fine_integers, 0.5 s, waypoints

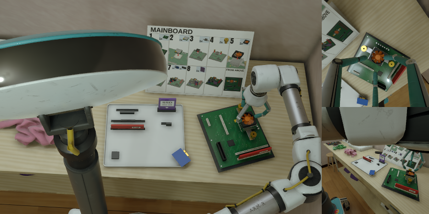R 627 -398 124, 8 -2 -100, -90 -43 -6, 61, tips 0 -36 199, 32 18 200, -32 19 199. Base. Camera -144 -151 1472, 48 6 -88, 17 -99 3
62746,-39793,12450,-26332,16618,-1193,6076,0,-3628,19949,3189,1832,19983,-3224,1871,19943,0,0,0

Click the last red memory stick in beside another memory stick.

60448,-28003,12975,-23220,15784,-6952,2850,0,-1751,19750,1263,671,19684,-1392,807,19743,4,-11,2
